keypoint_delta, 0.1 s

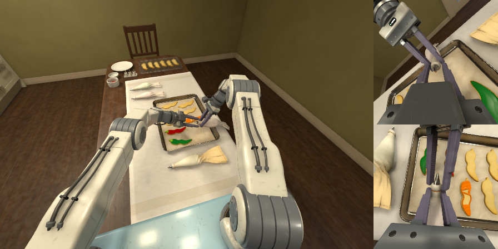R 80 647 632, -48 87 -15, -31 0 95, 22. L 55 635 625, 83 48 27, -3 52 -85, 31. Camera 731, 0 72 69, 100 0 0

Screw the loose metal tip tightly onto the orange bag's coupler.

R500500500498500506502500495 L501500500516479489484521512
